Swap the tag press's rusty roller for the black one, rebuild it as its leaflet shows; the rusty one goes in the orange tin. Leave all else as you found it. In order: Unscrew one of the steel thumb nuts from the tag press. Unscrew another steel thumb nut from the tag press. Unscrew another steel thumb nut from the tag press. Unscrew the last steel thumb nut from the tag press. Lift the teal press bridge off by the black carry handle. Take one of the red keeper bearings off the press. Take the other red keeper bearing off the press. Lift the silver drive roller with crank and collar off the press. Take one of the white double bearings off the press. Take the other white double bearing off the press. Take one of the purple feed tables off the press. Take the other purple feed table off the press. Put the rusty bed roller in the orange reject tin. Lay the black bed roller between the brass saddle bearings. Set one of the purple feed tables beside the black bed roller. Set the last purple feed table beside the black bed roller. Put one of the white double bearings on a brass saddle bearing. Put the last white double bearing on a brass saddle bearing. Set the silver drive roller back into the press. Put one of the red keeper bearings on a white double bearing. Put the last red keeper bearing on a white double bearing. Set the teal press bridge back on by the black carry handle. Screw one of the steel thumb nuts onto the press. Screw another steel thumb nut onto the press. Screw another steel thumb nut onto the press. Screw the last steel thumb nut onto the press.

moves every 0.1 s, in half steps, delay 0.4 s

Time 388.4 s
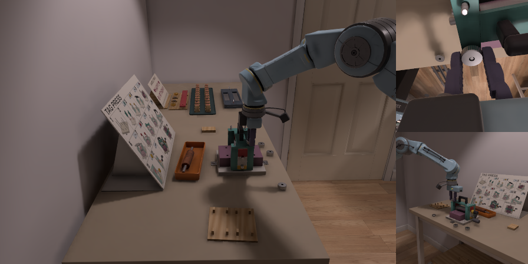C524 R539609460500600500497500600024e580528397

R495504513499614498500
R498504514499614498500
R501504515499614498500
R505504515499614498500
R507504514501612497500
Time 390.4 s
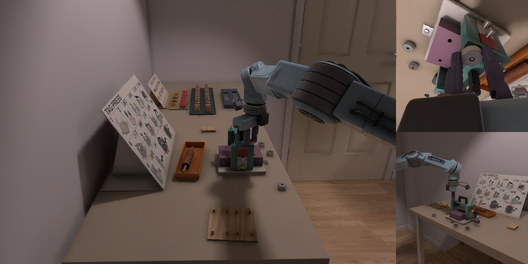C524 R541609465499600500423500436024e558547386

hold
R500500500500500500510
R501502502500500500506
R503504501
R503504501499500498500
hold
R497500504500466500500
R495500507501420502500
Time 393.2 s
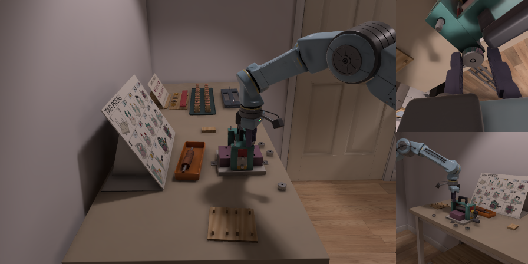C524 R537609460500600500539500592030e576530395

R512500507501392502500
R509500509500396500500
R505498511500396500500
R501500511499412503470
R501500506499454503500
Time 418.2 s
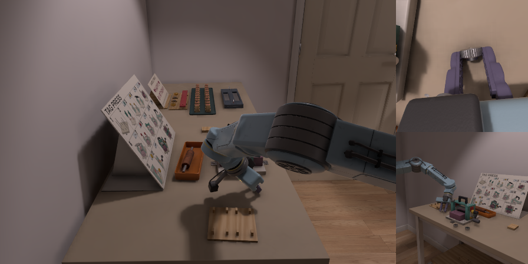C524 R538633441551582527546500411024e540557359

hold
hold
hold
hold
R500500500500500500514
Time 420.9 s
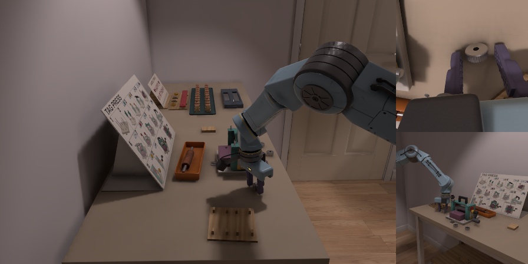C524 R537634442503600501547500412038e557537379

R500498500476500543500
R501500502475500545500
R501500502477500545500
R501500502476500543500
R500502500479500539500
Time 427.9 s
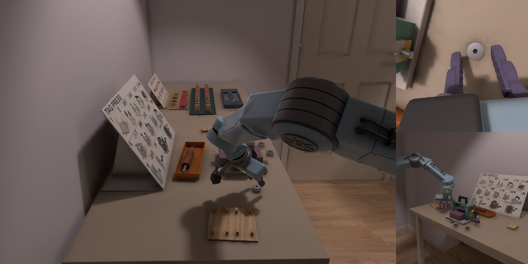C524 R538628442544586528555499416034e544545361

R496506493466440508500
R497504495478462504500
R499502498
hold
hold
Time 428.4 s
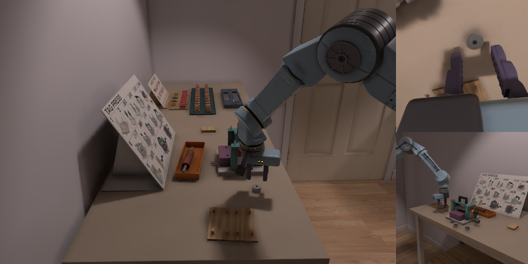C524 R536626439502599510599499483034e566524380

hold
hold
R503512501
R504524500
R504534500
R503538501
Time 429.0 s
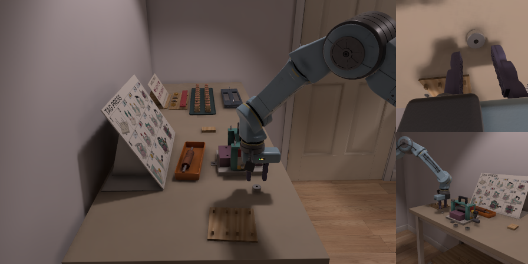C524 R535627439500600500600500500034e570525386

R504528500
R506512499
R506502499
hold
hold
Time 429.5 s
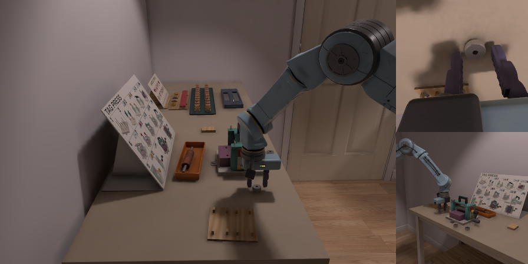C524 R536633439500600500600500500034e569529388

R500500500500500500465
hold
hold
hold
hold
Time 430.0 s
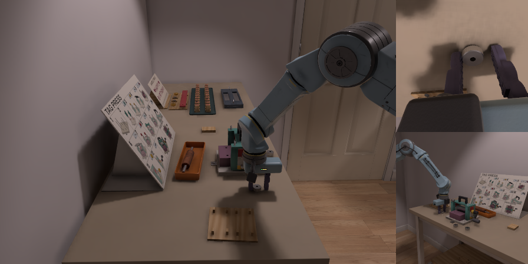C524 R537635439500600500600500500034e569530388

hold
hold
hold
R500490500
R498476501500496500500
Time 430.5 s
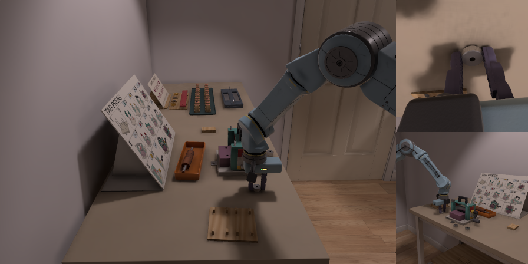C524 R537635439500600500600500500024e569530388

R498448505500478500500
R495424513498454501500
R493418521498428501500
R490428529500406500500
R490442529501398502500
R490452529499396503500
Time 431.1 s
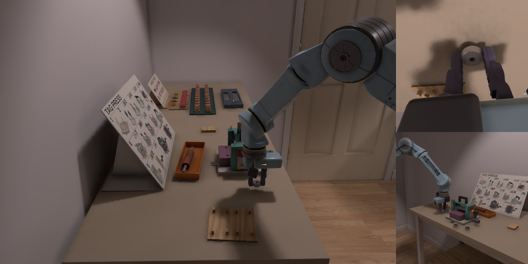C524 R537630439500600500600500507024e571526387

R490460529499398503500
R490468529501402502500
R492468529501400502500
R491472527501404502500
R491478527499406503500
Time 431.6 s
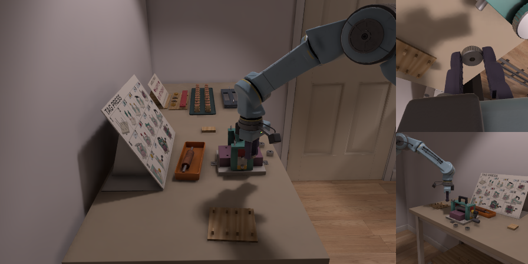C524 R534611446500600500560500580024e580522392

R493482526499408503500
R493484526501408502500
R490490525501408502500
R490496525501406502500
R493504526501410502500e510540529
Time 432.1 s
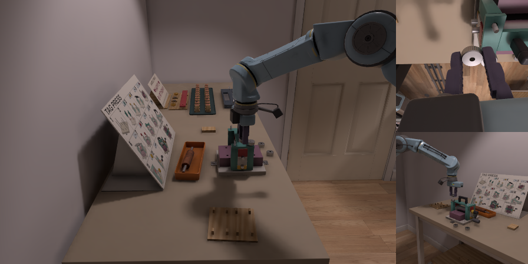C524 R532603454500600500474501597024e585526399

R494514521501428502500e513542531
R496524515499452503500
R496516506498476501500
R499506503500492500500
R500500500
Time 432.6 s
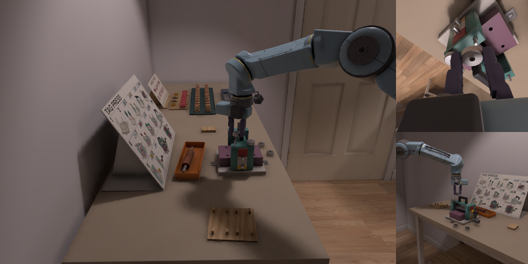C524 R530601460500600500413500550024e586534405

hold
hold
R499502498
R499506498
R500510500
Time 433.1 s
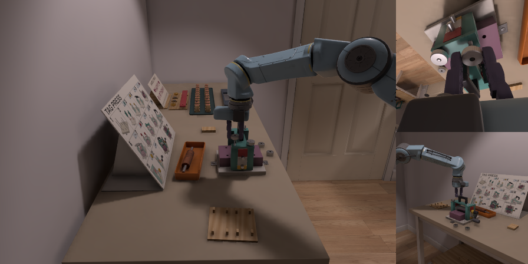C524 R529605463500600500402500521024e587539407

R500510500
R500510500
R500512500
R502512499
R502510499
hold
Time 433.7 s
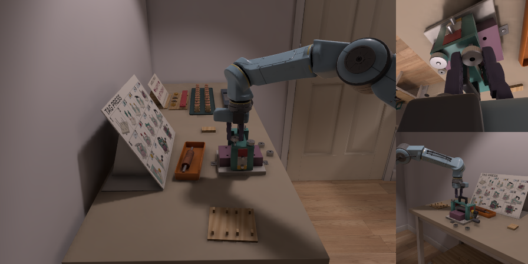C524 R529606462500600500402500521024e587540408

hold
R498502496500542500500e488492490
R496502491499584498500
R494502492499600498500
R492502493499600498500
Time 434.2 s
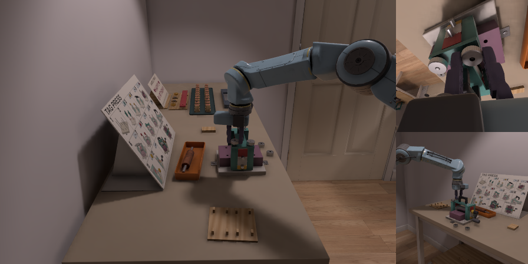C524 R529609462500600500402500521024e587541408

R491502495498602496500
R490504498498602496500
R489504501498604496500
R488504503498604496500
R489504505498608496500
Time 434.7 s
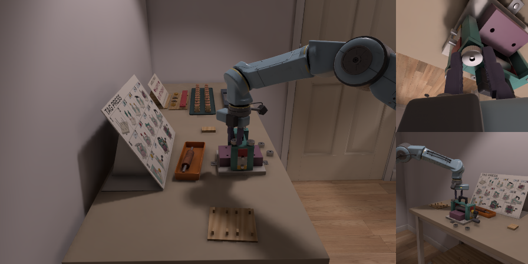C524 R528608461499600500438499579024e584538405

R491504509499608498500
R492504511499608498500
R495504512499606498500
R495504513499606498500
R500504513499608498500
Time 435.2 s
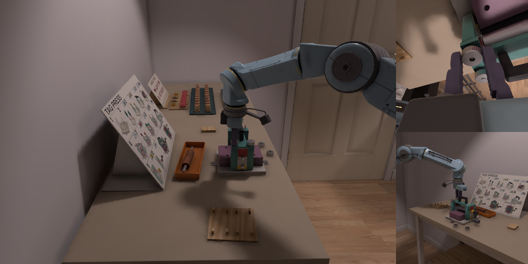C524 R525608460500600500531500595024e578539402

R503504514499608498500
R505504515498608496500
R507504514498606496500
R511504513499610498500
R512504510501608497500
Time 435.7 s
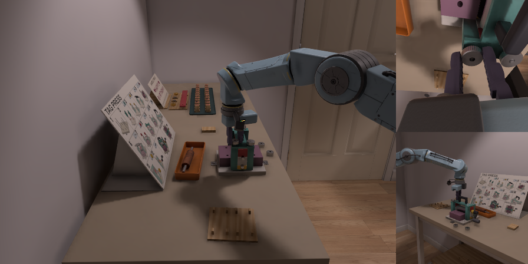C524 R523608462499600500597501523024e573543400

R513504509498606496500
R514504506498606496500
R515504504498608496500
R515504499498606496500
R514504497498606496500
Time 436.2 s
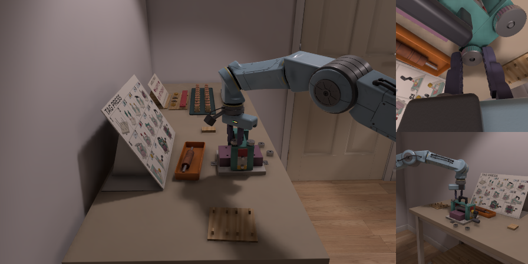C524 R524608465499600500570501429024e571547399

R513504496496608497500e494492492
R512506492496606497500e495490489
R510504493499594498500
R506504495499556498500
hold
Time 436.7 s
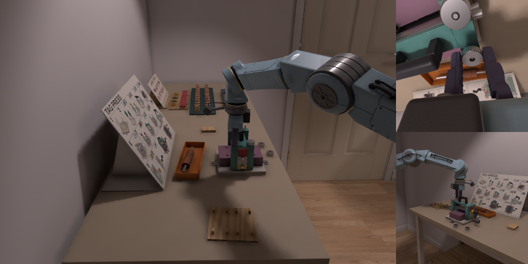C524 R527608466499600501477501403024e568546397

hold
R502504499497498499510
R501504502497492499505
R496504506500454500500
R493500508500414500500
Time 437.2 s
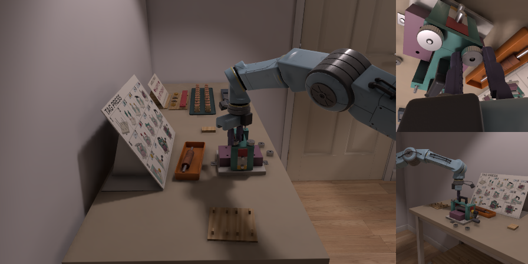C524 R528608465500600501423500436024e567543395

R492498506500398500500
R489500505501394502500
R487500502501396502500
R488500499500398500500
R490500498500398500500
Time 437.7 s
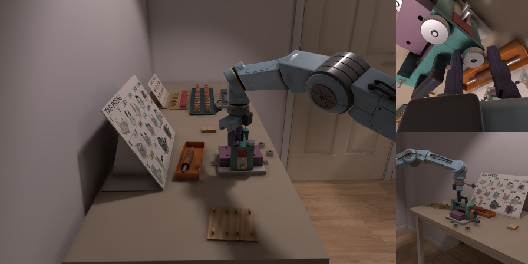C524 R528609466500600500448500415029e568546397

R488500495499396503500
R489500492499394503500
R493500490501392502500
R494500487501392502500
R496498487501392502500
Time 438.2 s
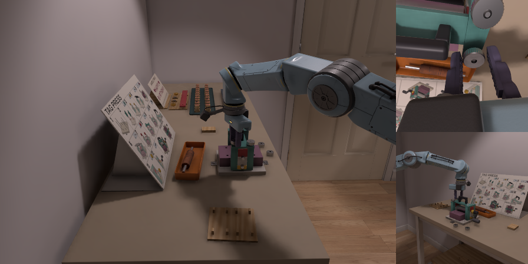C524 R525609466500600500543500410029e570548400

R497500486500392500500
R503500488500392500500
R505500488501390502500
R508498489501390502500
R510498488501390502500
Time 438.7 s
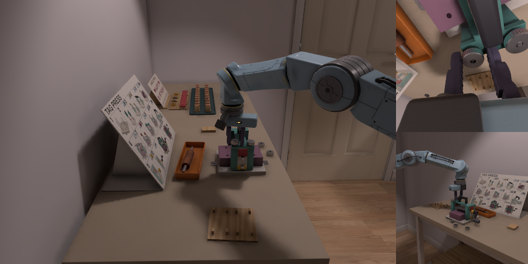C524 R523609464500600500599500488029e572546400

R512498492501392502500
R511500495501392502500
R513500498501392502500
R513500500501394502500
R512500503501398502500
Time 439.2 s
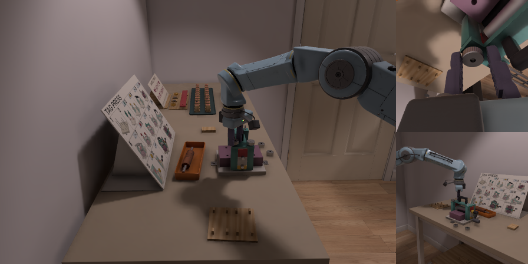C524 R524609460500600500561500579029e576540401

R511500504501398502500
R510500506501398502500
R509500509500400500500
R505502511500402500500e522520523
R503500510499410503470e530526530
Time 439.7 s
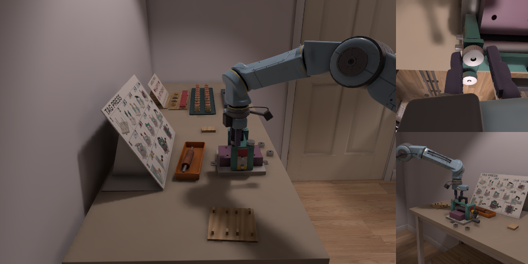C524 R527609460500600500465500594029e582537403

R503498510499446503500e520520519
R499500503500490500500e501506502
R496500495499544498500e480488483
R496500491499582498500
R494500492499598498500
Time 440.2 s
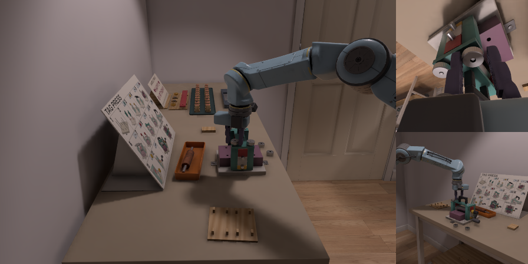C524 R529609462500600500407500536029e587541409

R492502493499602498500
R490502494501604497500
R489502496498606496500
R488502499498604496500
R488502503499604498500
